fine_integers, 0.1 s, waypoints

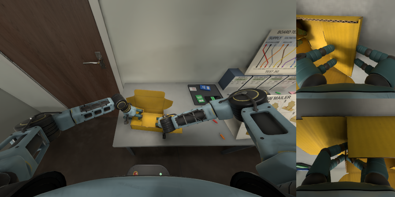R 430 -106 796, 47 -4 -88, 10 100 1, 0, tips 18 6 122, 19 20 129, -19 7 124, -19 -7 125. L 455 86 820, 7 -32 -94, 10 94 -31, 42, tips 19 28 112, 19 -30 114, -19 -29 113, -19 29 113. Base. Head 0 52. Camera 127 0 1455, 62 0 -79, 0 -100 0
43043,-10624,79567,1340,26505,-246,0,1760,637,12247,1857,1984,12947,-1857,700,12436,-1857,-729,12457,45520,8555,82012,1394,30118,-4952,4197,1856,2802,11223,1857,-3015,11406,-1857,-2861,11288,-1857,2883,11307,0,0,0,13,9063

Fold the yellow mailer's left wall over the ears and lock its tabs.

43014,-10664,79074,1345,26497,-424,0,1852,1870,11225,1857,-40,12170,-1857,-299,11921,-1857,292,11914,45719,9155,79612,1564,30271,-2335,4266,1856,2961,11276,1857,-3037,11396,-1857,-2455,10945,-1857,2752,11237,-1,-6,3,165,9059
